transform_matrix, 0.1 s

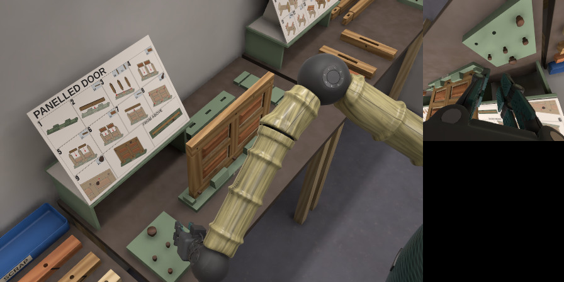R 688 222 142, 66 -40 -64, 70 65 31, 26. Camera 285 661 1187, 38 -54 -75, -81 -58 0
matrix: -0.294 0.695 0.656 0.688 0.651 0.648 -0.395 0.222 -0.700 0.310 -0.643 0.142; gripper: 0.026

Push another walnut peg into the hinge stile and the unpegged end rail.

matrix: -0.465 0.514 0.721 0.687 0.370 0.852 -0.369 0.275 -0.804 0.095 -0.586 0.136
